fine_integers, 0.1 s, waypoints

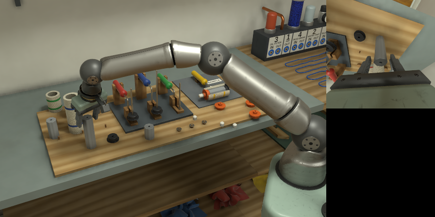R 757 129 130, 31 -15 -94, 42 91 0, 56. Base. Camera 144 996 825, 30 -79 -54, -94 -35 -1
75660,12893,12967,6025,27345,-1111,5591,0,0,0

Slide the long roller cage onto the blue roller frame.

75649,12804,12563,6143,27306,-1118,5591,-2,-1,-2
